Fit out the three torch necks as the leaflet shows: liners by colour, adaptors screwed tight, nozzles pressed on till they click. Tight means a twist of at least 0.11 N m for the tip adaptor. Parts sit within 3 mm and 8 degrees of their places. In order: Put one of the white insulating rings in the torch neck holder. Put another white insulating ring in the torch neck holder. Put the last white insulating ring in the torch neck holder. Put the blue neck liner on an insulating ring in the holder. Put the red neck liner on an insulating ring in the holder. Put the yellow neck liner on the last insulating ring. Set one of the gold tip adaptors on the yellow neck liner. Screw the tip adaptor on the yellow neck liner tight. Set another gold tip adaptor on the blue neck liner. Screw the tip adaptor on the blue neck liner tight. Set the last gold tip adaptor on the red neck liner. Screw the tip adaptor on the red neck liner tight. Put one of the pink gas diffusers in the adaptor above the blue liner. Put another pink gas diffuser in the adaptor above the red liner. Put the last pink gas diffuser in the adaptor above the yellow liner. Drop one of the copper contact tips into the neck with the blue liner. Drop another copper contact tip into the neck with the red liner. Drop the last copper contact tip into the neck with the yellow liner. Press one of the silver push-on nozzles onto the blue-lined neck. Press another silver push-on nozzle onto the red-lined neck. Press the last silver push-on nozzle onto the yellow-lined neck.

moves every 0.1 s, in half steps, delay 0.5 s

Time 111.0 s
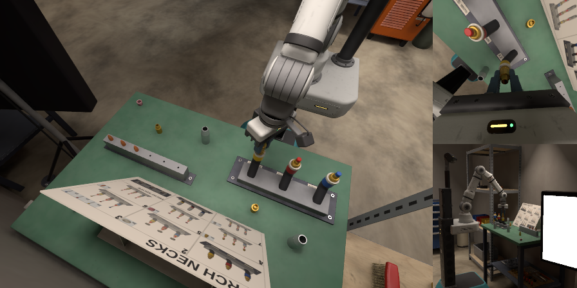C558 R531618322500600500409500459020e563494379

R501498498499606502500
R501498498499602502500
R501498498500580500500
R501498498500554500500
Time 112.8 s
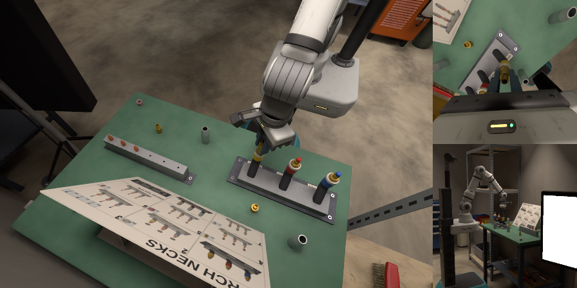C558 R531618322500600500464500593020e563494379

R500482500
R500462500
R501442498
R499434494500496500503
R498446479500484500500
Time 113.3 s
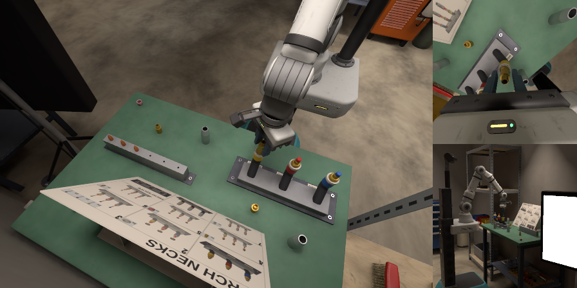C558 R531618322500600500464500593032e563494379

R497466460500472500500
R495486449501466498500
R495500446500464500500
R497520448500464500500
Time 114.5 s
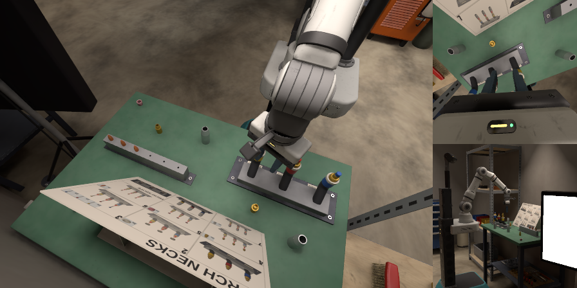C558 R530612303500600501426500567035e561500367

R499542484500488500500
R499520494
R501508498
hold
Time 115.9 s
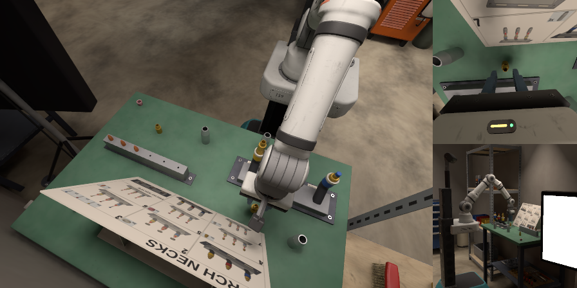C558 R528638289500600500408500539035e554515349

R500516500
R499506502
hold
R500500500498500499465
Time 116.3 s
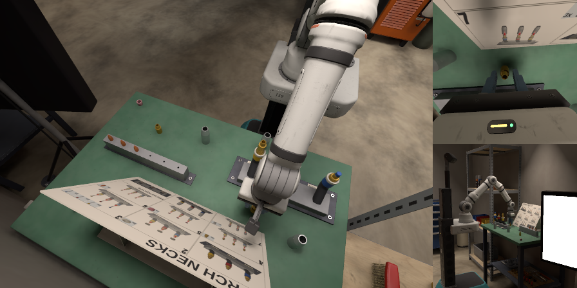C558 R528648289500600501408500539035e552521344

hold
hold
hold
hold
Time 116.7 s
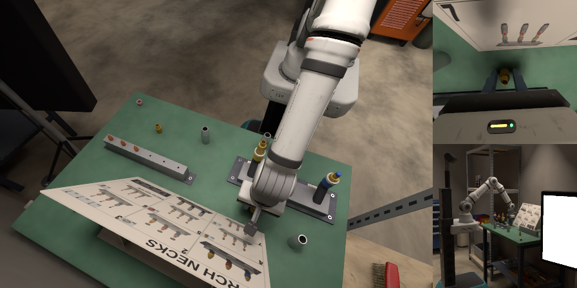C558 R528650289500600501408500539035e552522344

hold
hold
hold
R502480501500498500500
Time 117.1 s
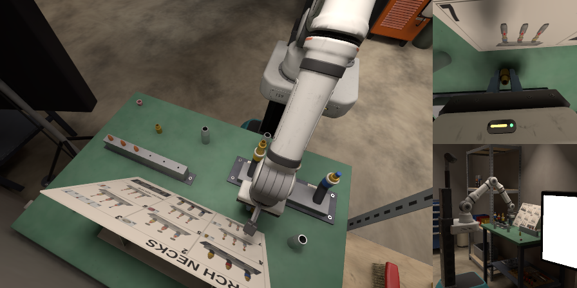C558 R528650289501600500408501539020e552522344

R506458502500496500500
R518430506500488500500
R533412510500478500500
R546408512500468500500
R555416513500462500500
R559430514500460500500
R558442516502462501500
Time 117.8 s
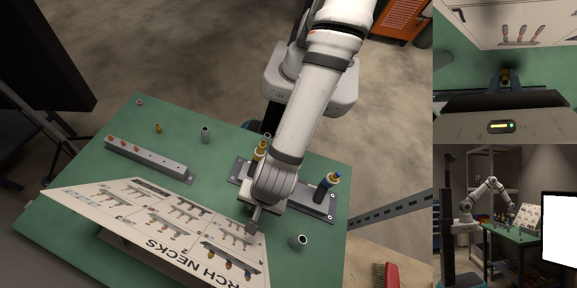C558 R529645289500600500407501537020e554517347

R558450516501462498500
R556454515501460498500
R556456515500460500500
R558458516500460500500
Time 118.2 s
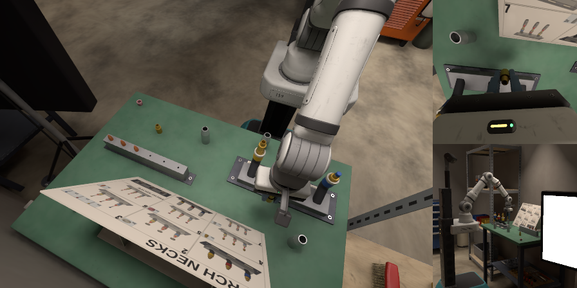C558 R538627292500600499401500515020e563506357

R558458516501462498500
R558460516501462498500
R559466514500462500500
R559474514500460500500
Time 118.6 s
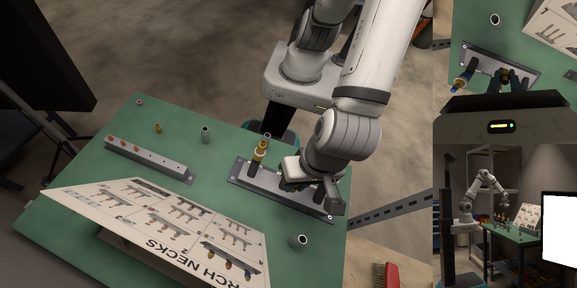C558 R550617295500600500401500486020e570500365

R558486516501460498500
R554498515501462498500
R543512512500470500500
R530522507500480500500
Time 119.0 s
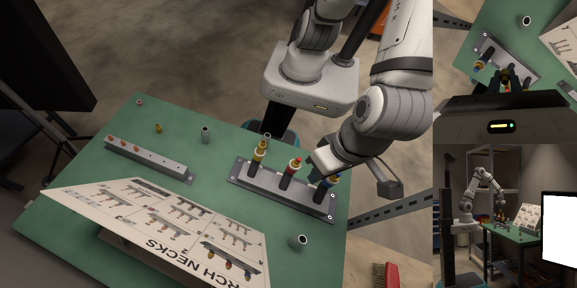C558 R562609298500600500408500460020e576496372

R515518504
hold
R499500502
hold
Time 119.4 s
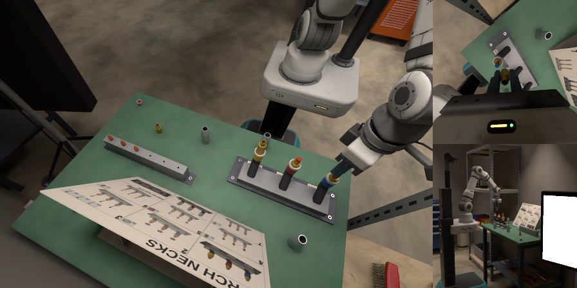C558 R574607301500600500423500436020e580494375

hold
hold
hold
R500502500
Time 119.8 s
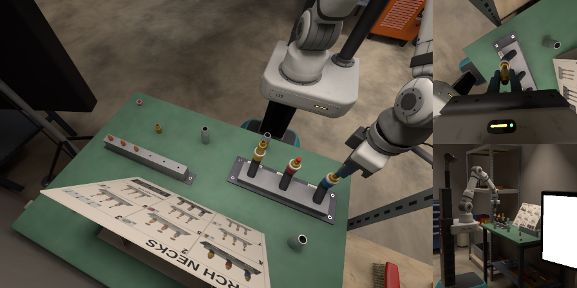C558 R577610302500600500427500432020e580494374

R500506500
R502510501
R502512501
R500512500
R500512500
R500510500
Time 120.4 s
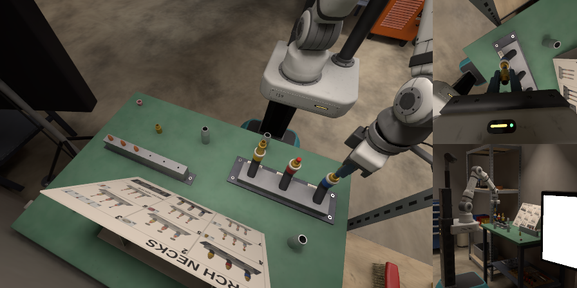C558 R576610302500600500427500432020e580495373

R500510500
R500510500
R500512500
R500512500
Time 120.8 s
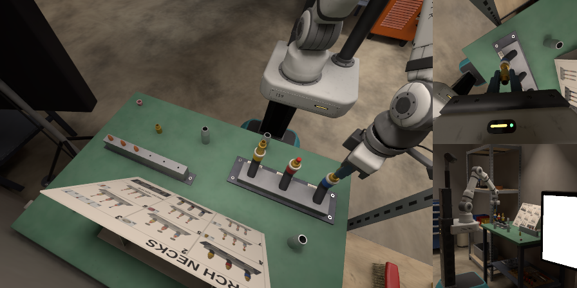C558 R577613302500600500427500432020e580495372

R500512500
R500508500
hold
hold
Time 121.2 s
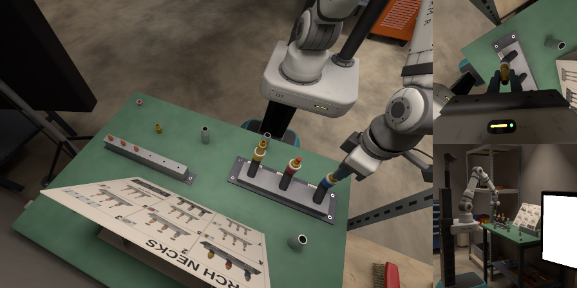C558 R577615302500600500427500432020e580496370

hold
hold
hold
hold
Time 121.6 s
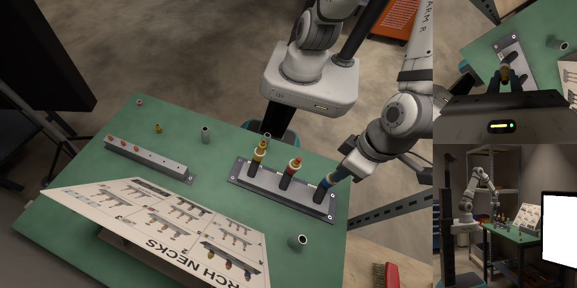C558 R577617302500600500427500432020e580497369

hold
R500500500500544500500
R500500500500590500500
R500500500499612502500
R500500500499614502500
R500498500499614502500
R500498500499614502500
R500498500499614502500
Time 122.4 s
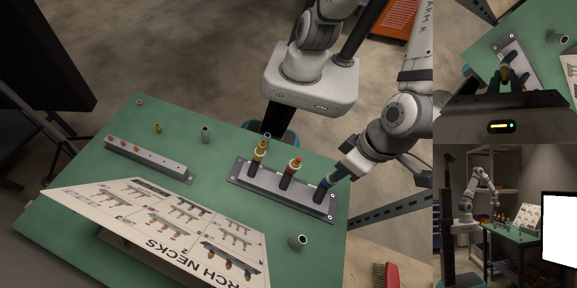C558 R577617302500600500410500457020e580497369

R500498500499616502500
R500498500499616502500
R501498498499614502500
R501498498499614502500
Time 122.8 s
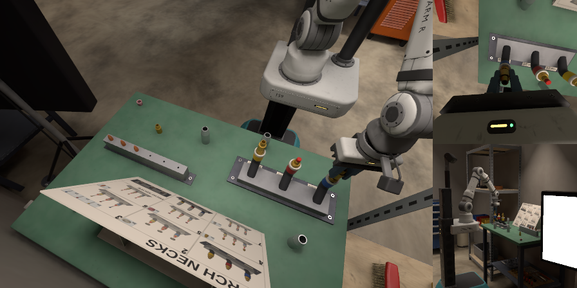C558 R577617302500600500406500535020e580496369

R501498498500616500500
R501498498500616500500
R501498498500614500500
R501498498499614502500
